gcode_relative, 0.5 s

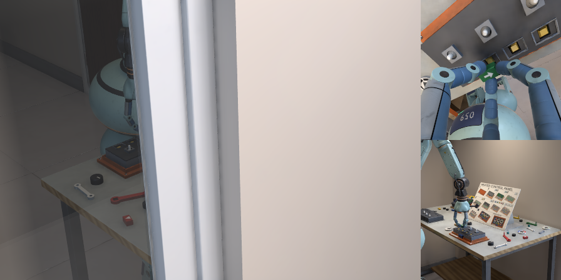R 225 -224 82, 0 1 -100, -89 -46 -1, 16, tips 0 -16 147, 14 8 146, -14 9 147. Base. Camera 1716 -1249 905, -68 58 -44, 66 75 -4

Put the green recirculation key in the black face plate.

G91 G1 X0.1 Y0.1 Z-5.4 A0.0 B0.0 C0.0 S1.6
